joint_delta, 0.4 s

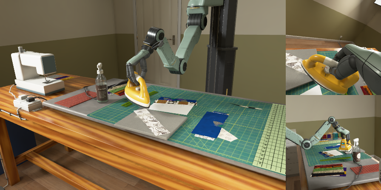R joints -47 45 90 -16 -100 37, 596 501 150, -3 20 -98, 100 10 -1, 0, tips 21 48 146, 28 64 149, 5 57 145, -16 57 144. Torso joints 599. Camera 758 1589 454, -16 -93 -32, -98 18 -4

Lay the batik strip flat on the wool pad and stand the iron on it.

R444565363475563555500t503525489i497476489m500499499r500496498
